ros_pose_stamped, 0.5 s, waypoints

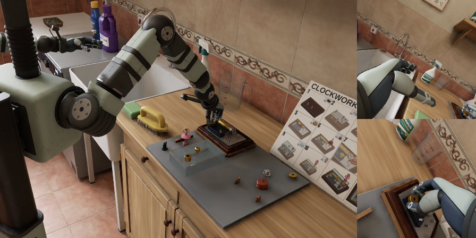R 552 -358 71, -1 1 -100, 99 -12 -1, 18, tips 12 23 104, 20 54 105, 5 55 106, -8 36 48. L 534 202 271, 19 -97 -15, -98 -19 0, 81, tips 13 10 103, 18 -89 104, 3 -89 105, -11 -90 102. Base. Camera -514 -807 761, 75 42 -51, 50 -86 3
right_pose: {position: {x: 0.5515, y: -0.3578, z: 0.0713}, orientation: {x: -0.748, y: -0.664, z: 0.000, w: 0.006}}
right_gripper: {position: 0.0182}
right_thumb: {thumb_x: 0.0123, thumb_y: 0.0235, thumb_z: 0.1045}
right_index: {index_x: 0.0202, index_y: 0.0537, index_z: 0.1052}
right_middle: {middle_x: 0.0052, middle_y: 0.0549, middle_z: 0.1057}
right_ring: {ring_x: -0.0085, ring_y: 0.0355, ring_z: 0.0475}
left_pose: {position: {x: 0.5344, y: 0.2015, z: 0.2706}, orientation: {x: 0.586, y: -0.481, z: 0.502, w: 0.417}}
left_gripper: {position: 0.0806}
left_thumb: {thumb_x: 0.0126, thumb_y: 0.0103, thumb_z: 0.1033}
left_index: {index_x: 0.0178, index_y: -0.0890, index_z: 0.1043}
left_middle: {middle_x: 0.0033, middle_y: -0.0895, middle_z: 0.1053}
left_ring: {ring_x: -0.0106, ring_y: -0.0901, ring_z: 0.1021}
base: {forward: 0.0000, left: 0.0000, turn_left: 0.000}

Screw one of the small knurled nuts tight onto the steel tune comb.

right_pose: {position: {x: 0.5522, y: -0.3551, z: 0.0713}, orientation: {x: -0.978, y: -0.208, z: 0.000, w: 0.001}}
right_gripper: {position: 0.0030}
right_thumb: {thumb_x: 0.0145, thumb_y: 0.0369, thumb_z: 0.1005}
right_index: {index_x: 0.0193, index_y: 0.0485, index_z: 0.1031}
right_middle: {middle_x: 0.0048, middle_y: 0.0465, middle_z: 0.1024}
right_ring: {ring_x: -0.0085, ring_y: 0.0359, ring_z: 0.0470}
left_pose: {position: {x: 0.5340, y: 0.2014, z: 0.2708}, orientation: {x: 0.586, y: -0.481, z: 0.502, w: 0.416}}
base: {forward: -0.0003, left: 0.0001, turn_left: 0.000}
